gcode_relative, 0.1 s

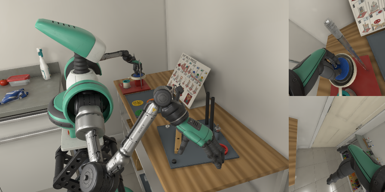R 334 -560 326, -1 0 -100, 77 -64 0, 96, tips 15 -12 123, 21 106 124, 4 106 125, -13 107 122, -28 104 102. L 464 731 119, 1 0 -100, -92 -39 -1, 13, tips 14 -31 124, 21 -59 126, 4 -60 126, -12 -53 122, -28 -56 110. Base. Camera 58 -1062 816, 21 87 -44, 96 -28 -8

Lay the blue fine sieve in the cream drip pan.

T2 G91 G1 X-0.1 Y0.0 Z-2.4 A0.0 B0.0 C0.0 S0.3
